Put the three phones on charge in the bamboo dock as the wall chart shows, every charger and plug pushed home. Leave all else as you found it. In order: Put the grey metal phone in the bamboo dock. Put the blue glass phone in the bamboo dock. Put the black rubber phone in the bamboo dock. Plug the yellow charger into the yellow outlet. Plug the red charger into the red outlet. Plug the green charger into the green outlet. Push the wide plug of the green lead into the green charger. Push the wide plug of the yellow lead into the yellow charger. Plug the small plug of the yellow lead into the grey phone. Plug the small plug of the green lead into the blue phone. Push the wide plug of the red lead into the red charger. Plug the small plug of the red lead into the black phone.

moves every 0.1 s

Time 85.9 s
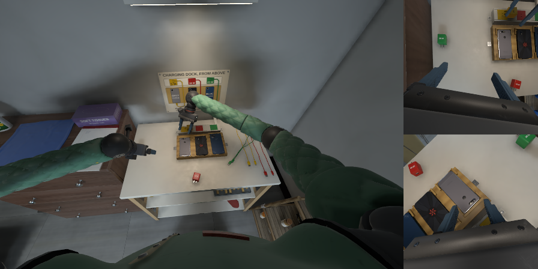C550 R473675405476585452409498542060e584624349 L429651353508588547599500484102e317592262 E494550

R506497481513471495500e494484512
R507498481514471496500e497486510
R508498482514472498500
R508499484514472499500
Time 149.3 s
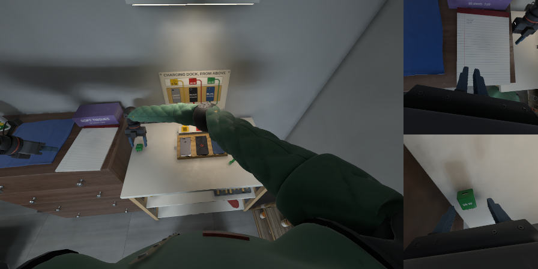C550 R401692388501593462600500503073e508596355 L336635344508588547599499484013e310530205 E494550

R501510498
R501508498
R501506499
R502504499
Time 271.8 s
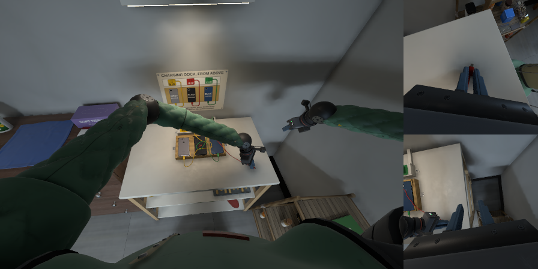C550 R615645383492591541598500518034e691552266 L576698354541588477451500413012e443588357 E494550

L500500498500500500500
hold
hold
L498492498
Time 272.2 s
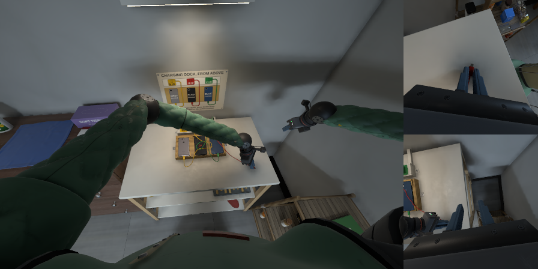C550 R615645383492591541598500518034e691551265 L576698354541588477451500413011e443588357 E494550

L496483497
L486475494500499500500e489483505
L474471489500497500500e479475507
L460472485500495499500
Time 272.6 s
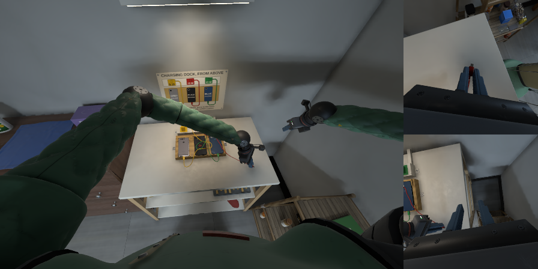C550 R615645383492591541598500518034e691551265 L570689352542588478453501412011e436579359 E494550

L450477482500492500500
L445482481499490500500
L444486482499488500500
L444490484500485500500
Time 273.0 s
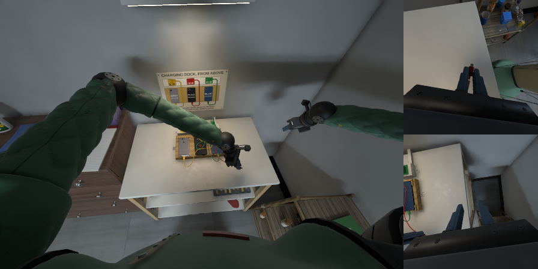C550 R615645383492591541598500518034e691551265 L551682346544588483464501407011e415568360 E494550

L442492484500481500500
L442495486499478500500
L441497490499474500500
L446499495500471500500e434536463
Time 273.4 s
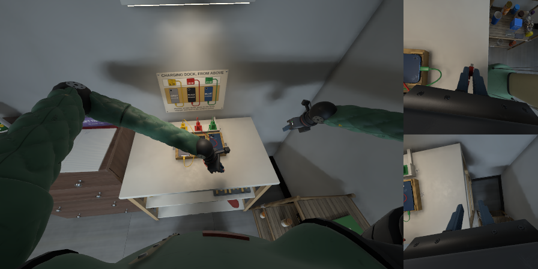C550 R616645383492591541598500518034e691551265 L524679340547588499498500400011e385574350 E494550

L451501498500469500500e443538460
L460502502500469500500e455537462
L467503505500469500500e467536465
L474503508501469500500e479534471
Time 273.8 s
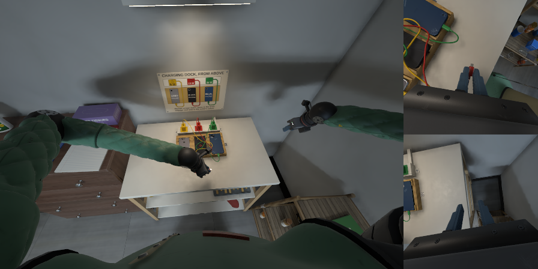C550 R616645383492591541598500518034e692551266 L509680341544588517536499407011e365590333 E494550

L478504510501468500500e487535474
L484504512500468500500e497533481
L488504514500467500500e506533486
L493504514501468501500e514532492
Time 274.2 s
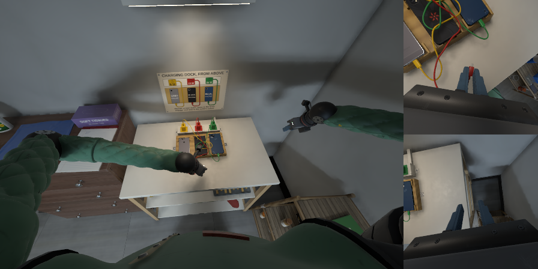C550 R616645384492591541598500518034e692552266 L500682347530588537579499438011e361604324 E494550

L496505514501468501500e520532496
L500505515500468500500e525530499
L502505516500468500500e529530500
L503506517500468500500e532529501
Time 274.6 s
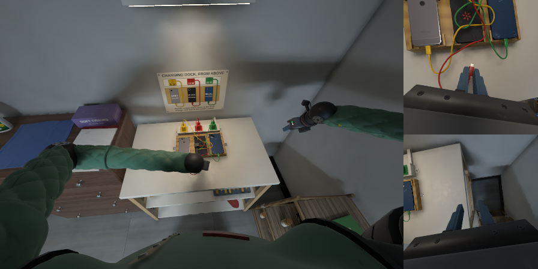C550 R616645384492591541598500518034e692552266 L498684353510588546598499481011e369617321 E494550

L505507517500468500500e535528503
L505508519500472500500
L504508519500478501500e529509511
L501509517500487501500e520494517
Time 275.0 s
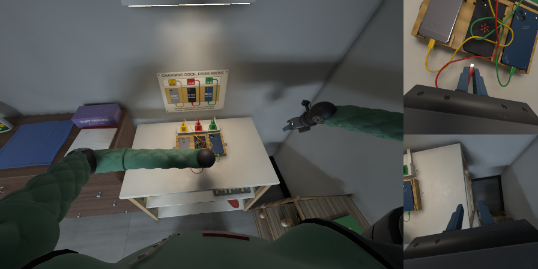C550 R616645384492591541598500518034e692552266 L500688362490588545597499523011e381626323 E494550

L500506514501496500500e510490514
L499504507e505496506
hold
hold
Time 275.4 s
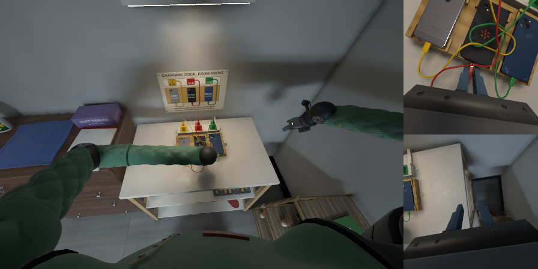C550 R616645383492591541598500518034e692551266 L500691366488588546597499526011e382623326 E494550

L500498498500500500500
hold
hold
hold
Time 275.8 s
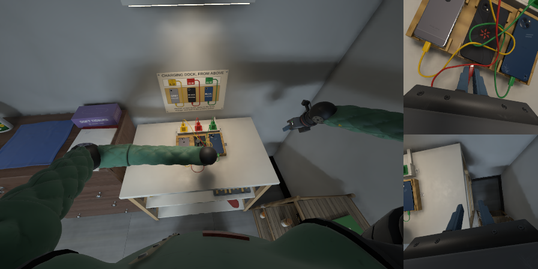C550 R616645384492591541598500518034e692552266 L500690366488588546597500526011e383623326 E494550

hold
L499498501
L500497504499499500500
L500497505
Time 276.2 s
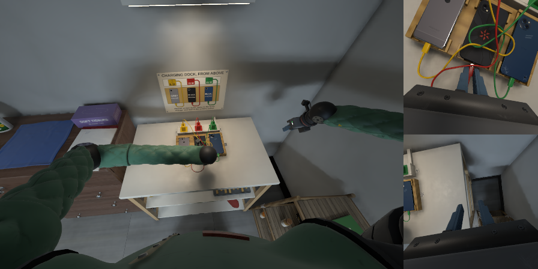C550 R616645383492591541598500518034e692552266 L500690366488588546596500526011e383623326 E494550

L499498504500500500500
L499499503
hold
L500500500
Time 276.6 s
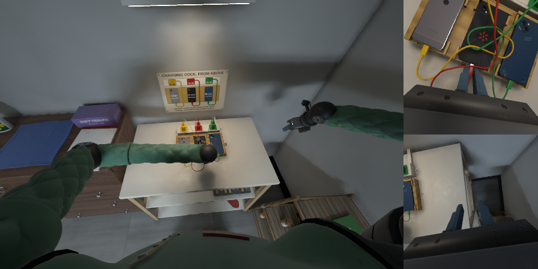C550 R616645383492591541598500518034e692552266 L500690368488589545596500527011e383623327 E494550

L501500501
L502500501
hold
L502499500
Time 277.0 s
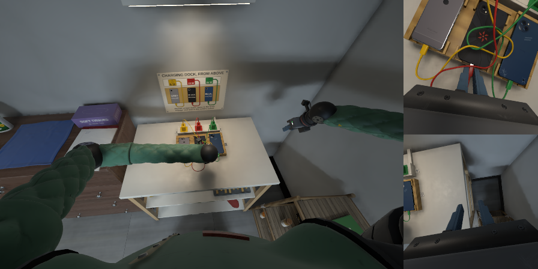C550 R616645384492591541598500518034e692552266 L501690368487588545596500527011e384623327 E494550

L503499501
L503499501500502499500
L503499501501504499500
L502499501501507499500
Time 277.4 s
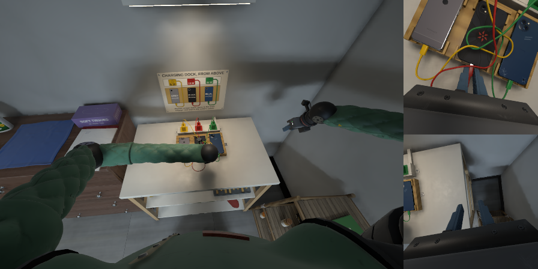C550 R616645384492591541598500518034e692552266 L501690368487589545597501526011e385623327 E494550

L501499501501510499500
L500499501500512498500
L500499502501511498500
L499499503501507499500
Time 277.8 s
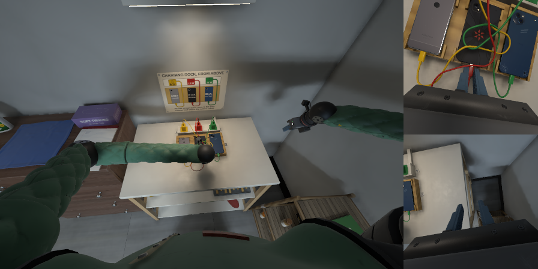C550 R616645384492591541598500518034e692552266 L501690368494589546599500513011e381620327 E494550

L498499503
hold
L499499503
hold
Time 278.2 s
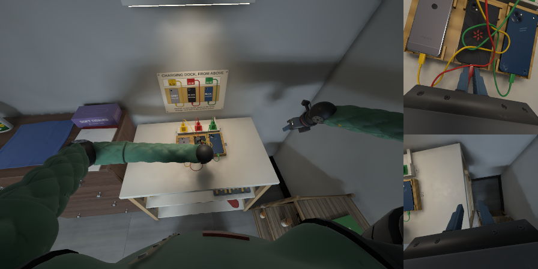C550 R616645384492591541598500518034e692552266 L500690368495589546599500510011e379619327 E494550

hold
L499499506
L498499509
hold
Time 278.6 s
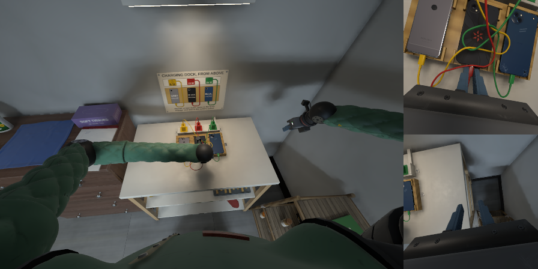C550 R616645384492591541598500518034e692552266 L500690369495589546600500510011e379619328 E494550

L499499505
Le503496504
hold
hold
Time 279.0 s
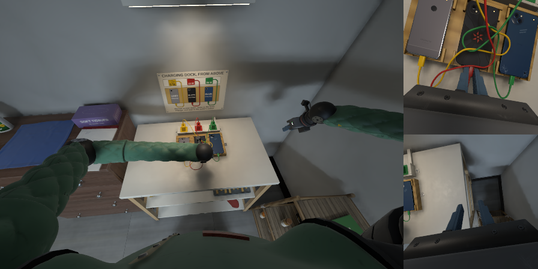C550 R616645384492591541598500518034e692552267 L500691370495589545600500510011e379618328 E494550

L499499503
L499499501502500500519
hold
hold
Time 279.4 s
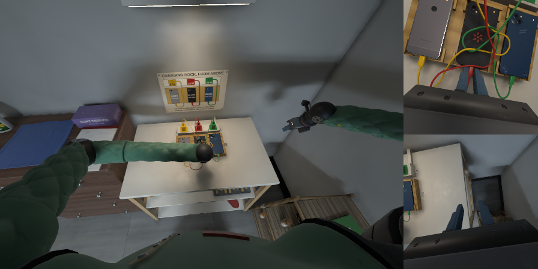C550 R616645384492591541598500518034e692552266 L500691370495589546599500510012e379618328 E494550

hold
hold
hold
L500494496
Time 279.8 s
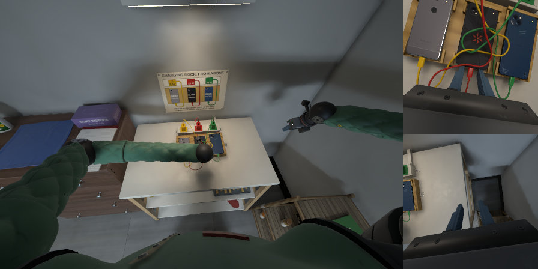C550 R616645383492591541598500518034e692552266 L500691370495588547600500510030e379618327 E494550

L500488494
L500479491
L497472489
L486467488500502500500
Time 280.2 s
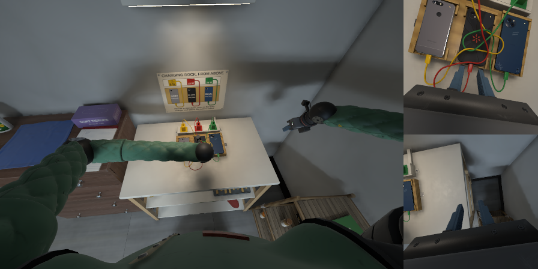C550 R616645383492591541598500518034e692552266 L499683366495588547600500510030e378616328 E494550

L472466488500504500500e471477497
L458468490500505500500e458471490
L449470491500506500500e450469482
L444473490500506500500e446468474
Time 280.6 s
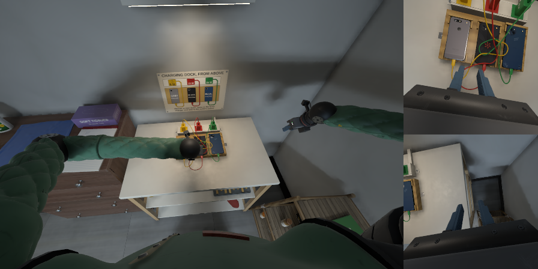C550 R616645383492591541598500518034e692552266 L484669362499588547600500503030e360605323 E494550

L442474490500506500500e445467468
L442478490499506500500e446467462
L441482490500506500500e448467457
L445485491500505500500e454469457
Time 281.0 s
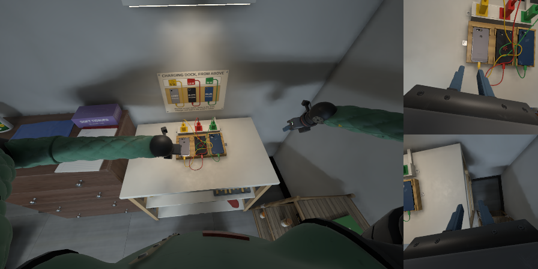C550 R617645384492591541598500518034e692552266 L459660359503588547600500494030e336591306 E494550

L447485491500505500500e459469456
L451486492500505500500
L453488492500504500500
L458489493500503500500
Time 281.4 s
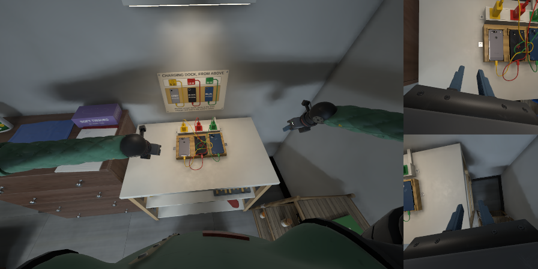C550 R617645384492591541598500518034e693552266 L438655356507588547599500487030e320578286 E494550

L465490494500502500500e481480468
L475493495500502500500
L485496497
L493498499
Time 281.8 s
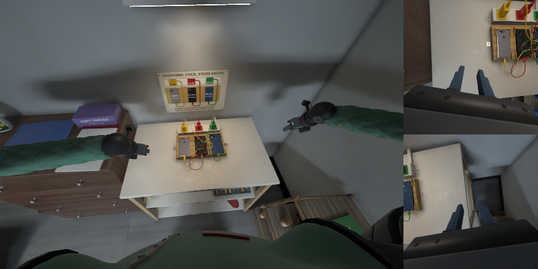C550 R617645384492591541598500518034e693552267 L428652354508588547599500484030e314572274 E494550

hold
L499499499
hold
hold
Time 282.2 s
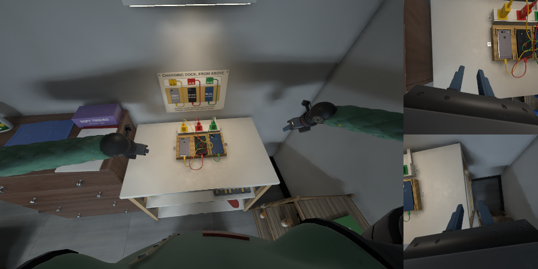C550 R617645384492591541598500518034e693552266 L427652354508588547599500484030e313572273 E494550

hold
hold
hold
L500500499
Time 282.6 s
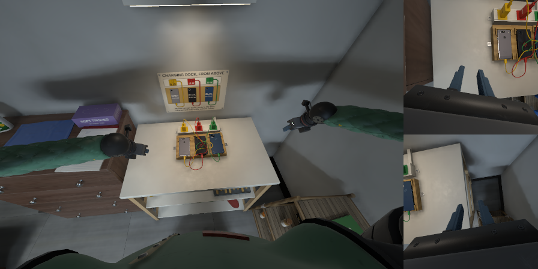C550 R617645384492591541598500518034e693552266 L427652354508588547599500484030e313572274 E494550

hold
hold
hold
hold
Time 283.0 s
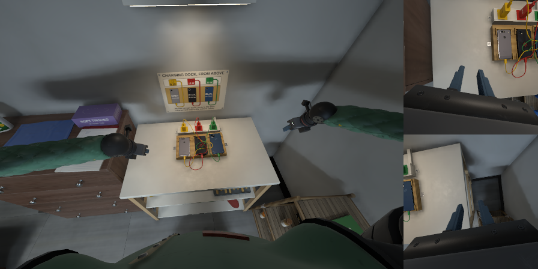C550 R617645384492591541598500518034e693552266 L427652354508588547599500484030e313572274 E494550

hold
hold
hold
hold
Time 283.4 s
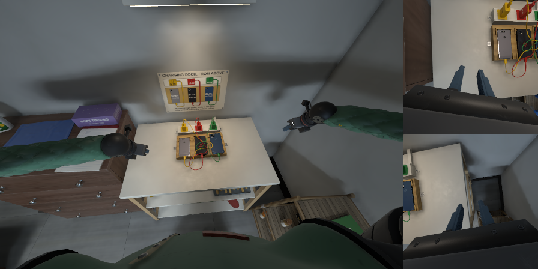C550 R617645384492591541598500518034e693552266 L427652354508588547599500484030e313572274 E494550

hold
hold
hold
hold
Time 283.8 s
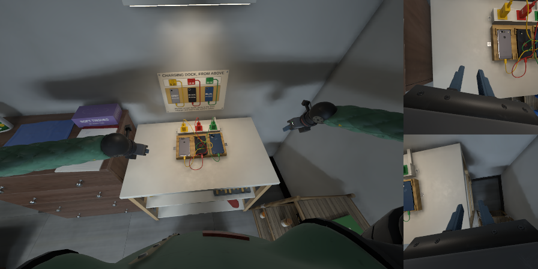C550 R617645384492591541598500518034e693552266 L427652354508588547599500484030e313572274 E494550

hold
hold
hold
hold
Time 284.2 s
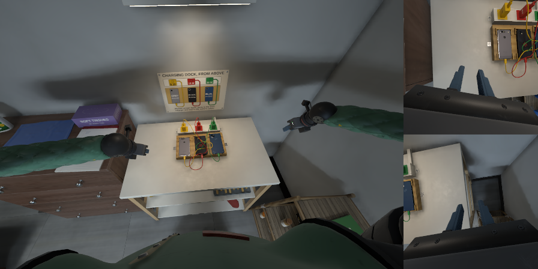C550 R617645384492591541598500518034e693552266 L427652354508588547599500484030e313572274 E494550

done
